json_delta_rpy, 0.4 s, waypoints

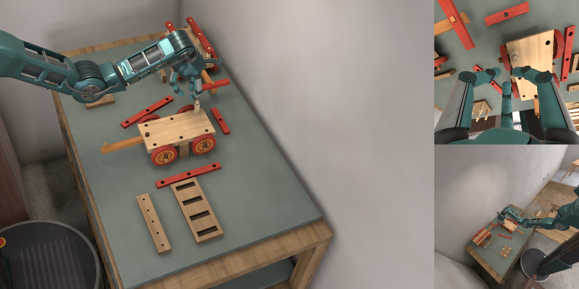R 646 70 967, 0 0 -100, -70 -71 0, 25, tips 0 -21 152, 18 10 152, -18 10 153. Base. Camera 235 -985 2040, 29 58 -76, 92 -37 7

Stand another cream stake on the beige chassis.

{"arm": {"position": {"x": -119.0, "y": 120.2, "z": -19.5}, "rotation": {"roll": -0.1, "pitch": 0.4, "yaw": 15.2}, "thumb": {"thumb_x": 0.0, "thumb_y": -0.2, "thumb_z": 0.0}, "index": {"index_x": -0.5, "index_y": -0.3, "index_z": 0.0}, "middle": {"middle_x": 0.3, "middle_y": -0.2, "middle_z": 0.0}}}
